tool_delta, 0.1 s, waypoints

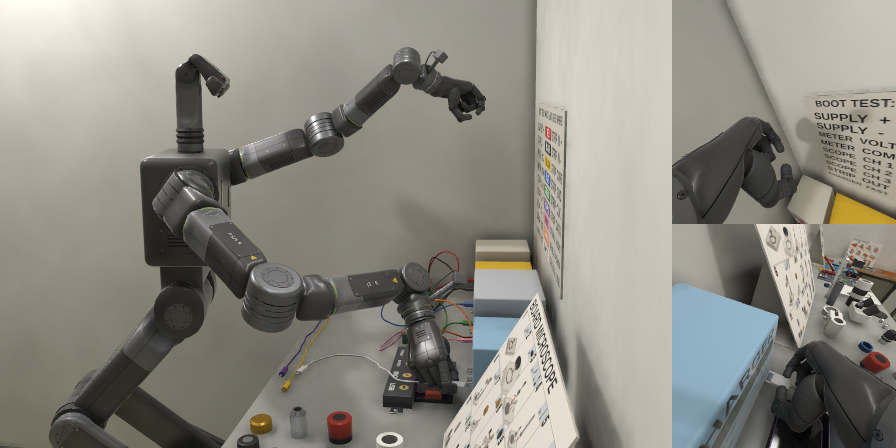R 194 553 1062, 41 91 -9, -23 0 -97, 5, tips 19 32 106, 18 60 108, 6 45 63, -10 43 55, -22 42 50. L 348 81 1573, 43 90 -12, -78 30 -54, 9, tips 17 -30 107, 18 -64 108, 7 -44 74, -10 -40 66, -21 -39 59. Base. Camera 1339, -1 21 98, 100 5 0

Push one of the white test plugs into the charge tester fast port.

R500500500500500500495t500506497i501492496m500500500r500500500l500500500 L500500500500500500499t500500500i500501499m500500500r500500500l500500500 B500500500
